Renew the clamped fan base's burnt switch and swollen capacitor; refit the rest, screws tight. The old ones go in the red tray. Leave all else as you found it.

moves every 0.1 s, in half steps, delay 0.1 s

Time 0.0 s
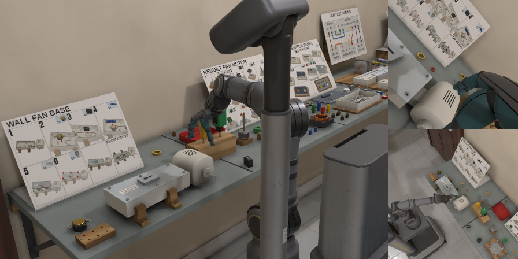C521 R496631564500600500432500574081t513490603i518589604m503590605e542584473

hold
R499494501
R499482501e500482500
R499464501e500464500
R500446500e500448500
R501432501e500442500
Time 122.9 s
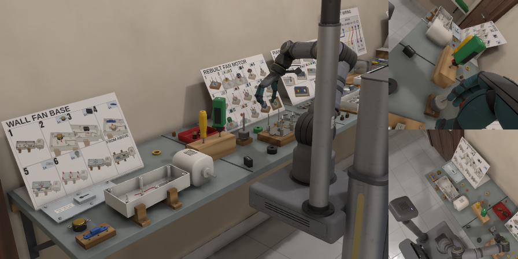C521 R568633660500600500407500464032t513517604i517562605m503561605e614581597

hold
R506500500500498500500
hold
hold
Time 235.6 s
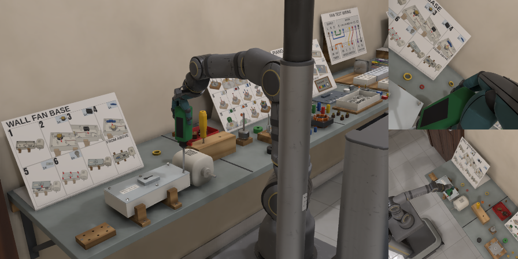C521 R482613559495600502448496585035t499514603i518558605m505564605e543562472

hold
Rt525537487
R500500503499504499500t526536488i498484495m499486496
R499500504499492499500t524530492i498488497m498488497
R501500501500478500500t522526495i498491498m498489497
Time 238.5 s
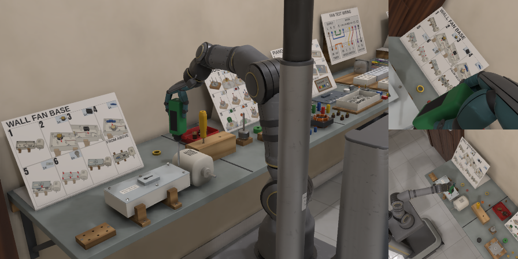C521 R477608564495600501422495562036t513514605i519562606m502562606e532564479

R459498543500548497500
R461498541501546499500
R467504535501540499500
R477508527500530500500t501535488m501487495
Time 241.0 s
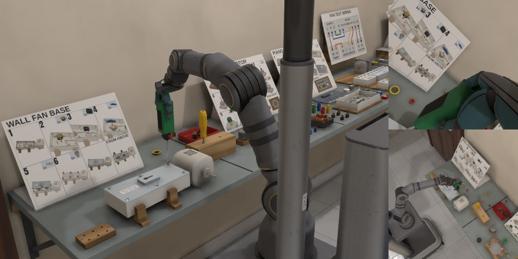C521 R468611574497600502449496586036t512514605i517562605m503563605e521567482

hold
R500510500
R500510503
hold
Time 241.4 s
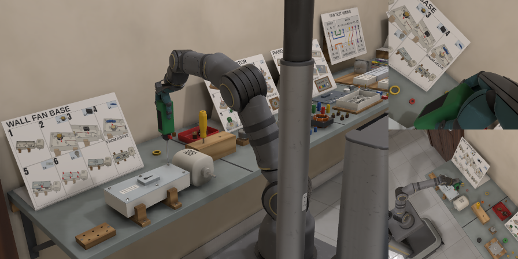C521 R468612573497600502449496586036t512514605i517562605m503563605e521567482

R500510503t505535488m501487496
hold
R500512500
hold
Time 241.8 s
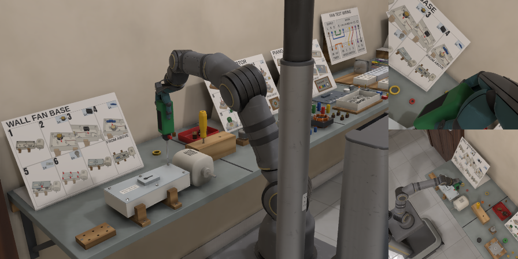C521 R468612574497600502449496586036t513514605i517562605m503562605e521567482

hold
R500510503
R500510503
R499510504499502499500
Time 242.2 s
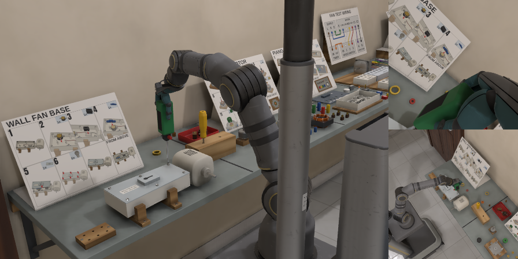C521 R468612574497600502449496586036t513514605i517562605m503562605e521567482

hold
R499510501
hold
hold
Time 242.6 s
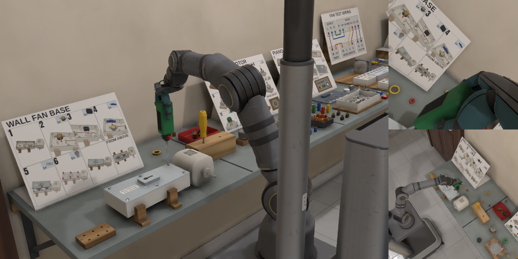C521 R468612574497600502449497586036t513514605i517562605m503562605e520568482

hold
R501510501
hold
hold
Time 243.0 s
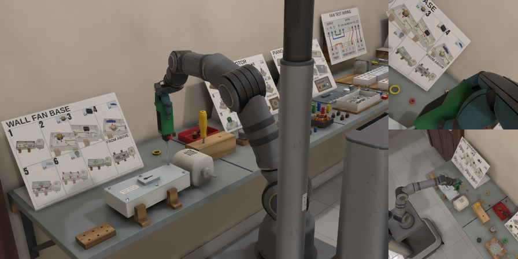C521 R468612574497600502450497586036t513514605i517562605m503562605e520568482

hold
R499510501
hold
hold
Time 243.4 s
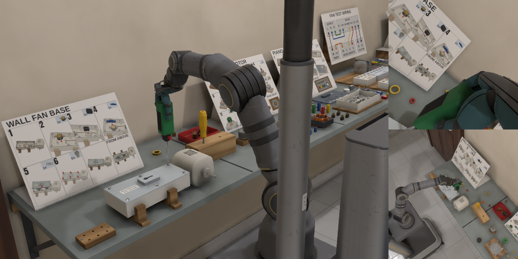C521 R468612574497600502450497586036t513514605i517562605m503562605e520568482

R500510503
R501510501500502500500
Rt502535488
hold
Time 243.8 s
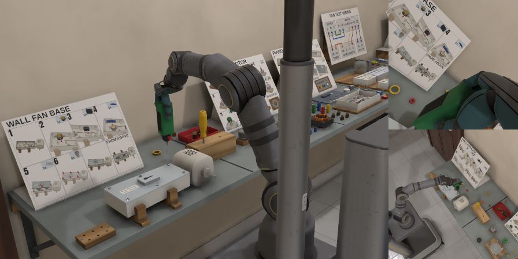C521 R468613574497600502450497587036t513514605i517562605m503562605e520568482

R500510500
hold
hold
hold
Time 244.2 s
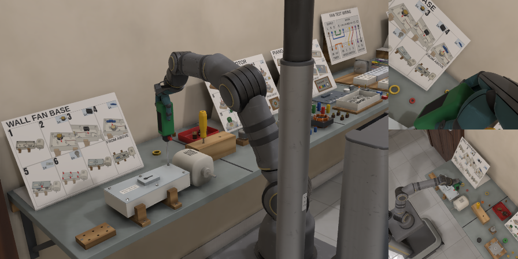C521 R468613573497600502450496587036t512514605i517562605m503563605e520567481

R500510503
hold
hold
R500510500
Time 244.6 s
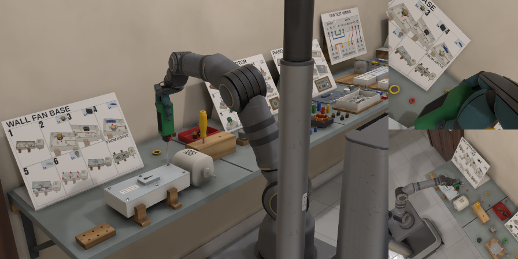C521 R468613574497600502450496587036t511514605i517562605m503563605e520567481

hold
R501510501t509535488i499480494
Rt514535488
Rt519536489i499483495m499485496
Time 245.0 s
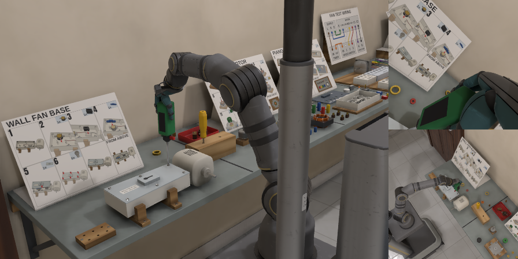C521 R468613573496600503449496586034t499514603i518558605m505564605e521567481

R503510506t522536489
R503512506t524536488
R500498503500500500500
Rt525537488m498484496
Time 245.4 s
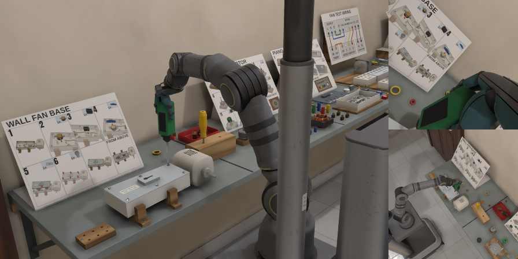C521 R468613573496600503448495585034t500514603i519558605m506564605e521567481

Rt526537487m497484495
hold
hold
R501500501500502500500
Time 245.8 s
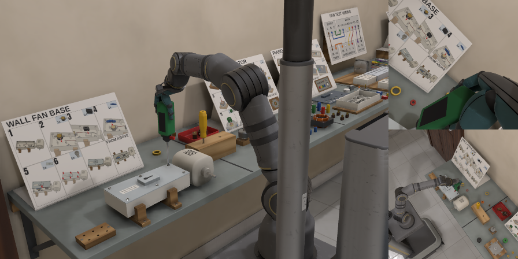C521 R468613573496600503447495584035t502513603i519558605m504564605e522567481

R501500501500490500500t523532491i497486496m498487497
R501500501500474500500t521528493i497489497m498489497
R501500501500462500500t519524495i498490497m499490497
R500500503500456500500t517522496i499492498m499491498
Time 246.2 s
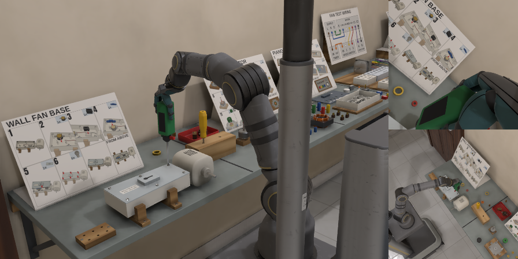C521 R468613573496600503437495577037t506513604i517560605m503564605e523567483

R499498501500454500500t515520496i499492498m500492498
R500498500501452501500t512519497
R500498500501454501500t510518497
R500494500501456501500t507517497i500491498
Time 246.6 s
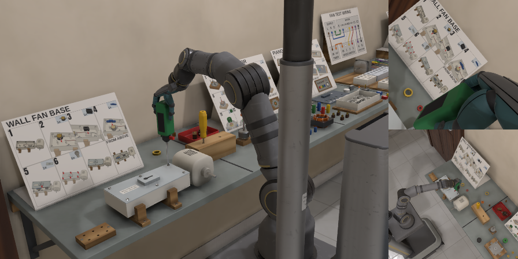C521 R468613573495600502419495558037t515513605i517562605m503563605e524568487

R501492499501468501500m500494499
R499488501500478500500t502516498m500495499
Rt500515498
R501490501500496500500t499515498
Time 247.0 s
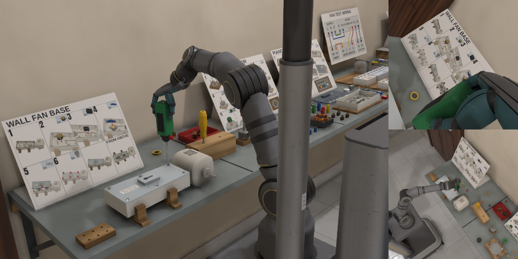C521 R468612573495600502411495545036t519513605i517563605m502562605e523569490

Rt498515498m501496499
Rt497515498
R501496499
hold
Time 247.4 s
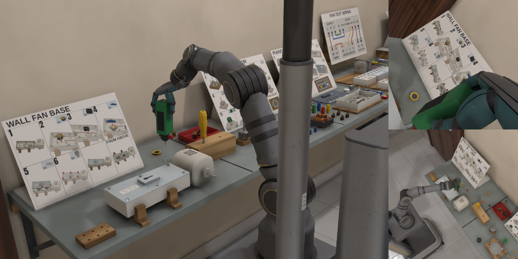C521 R468612573495600502411495545037t516513605i517562605m503562605e523569490

R501492499t498524494i500486497m500493497
R500484500t500534489i500479494m500489496
R501476501t500536488i500478494m501488496
R501472501m501488496
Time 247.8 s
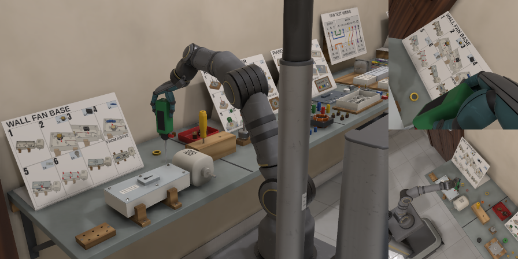C521 R468610573495600502411495545036t515514605i518562605m503562605e523569490

R504468498i499477493
R508462491
R519458474
R537458450
